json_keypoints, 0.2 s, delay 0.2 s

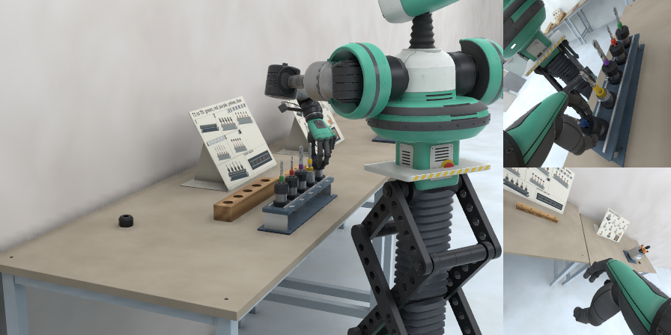R 357 -421 1061, 0 1 -100, 100 9 0, 58, tips 15 10 124, 24 83 125, 6 83 125, -10 40 66, -22 40 59. L 438 48 928, 1 -1 -100, 100 -8 1, 35, tips 14 -21 124, 24 -70 125, 7 -72 125, -10 -43 56, -22 -41 51. Base. Camera -1478 1286 1473, 86 -45 -24, -46 -89 0
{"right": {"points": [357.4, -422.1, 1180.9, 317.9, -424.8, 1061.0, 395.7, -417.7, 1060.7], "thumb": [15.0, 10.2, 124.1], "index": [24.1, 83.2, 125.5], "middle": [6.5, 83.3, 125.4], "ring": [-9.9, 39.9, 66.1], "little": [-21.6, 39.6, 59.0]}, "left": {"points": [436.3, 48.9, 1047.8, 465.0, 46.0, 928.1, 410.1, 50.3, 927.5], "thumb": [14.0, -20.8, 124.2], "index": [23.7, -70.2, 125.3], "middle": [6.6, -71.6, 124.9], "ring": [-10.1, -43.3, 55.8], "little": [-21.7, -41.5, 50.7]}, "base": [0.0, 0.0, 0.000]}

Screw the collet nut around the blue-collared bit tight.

{"right": {"points": [357.0, -421.6, 1181.1, 317.5, -424.3, 1061.3, 395.6, -417.2, 1061.0], "thumb": [15.2, 10.2, 124.2], "index": [24.1, 82.8, 125.3], "middle": [6.4, 83.4, 125.2], "ring": [-9.9, 39.8, 66.2], "little": [-21.4, 39.6, 58.7]}, "left": {"points": [437.9, 49.6, 1048.5, 453.6, 35.9, 928.6, 422.8, 62.0, 928.4], "thumb": [15.1, -37.1, 121.2], "index": [22.6, -62.6, 124.2], "middle": [6.5, -61.8, 122.0], "ring": [-10.2, -43.6, 55.5], "little": [-21.4, -41.5, 50.7]}}
